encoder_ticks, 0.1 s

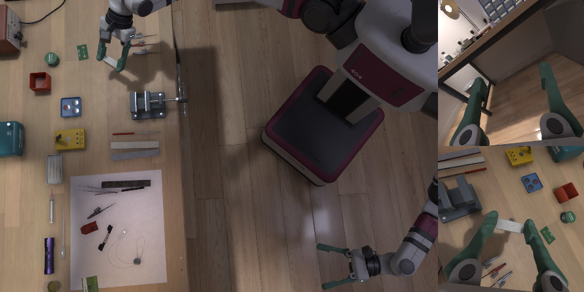R joints 18 80 74 89 -66 -20, 492 -598 846, 65 8 -76, 14 -99 1, 49. L joints 12 32 75 116 -52 74, 531 246 662, 67 -73 -9, -72 -62 -31, 100. Torso joints 561. Camera 632 -77 1822, -15 -13 -98, -65 76 0
2258,2958,2889,3062,1300,1820,49,2186,2412,2897,3372,1455,2890,100,561

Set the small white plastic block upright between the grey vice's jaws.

2193,2984,3040,2963,1356,2073,43,2186,2412,2897,3371,1456,2891,100,561
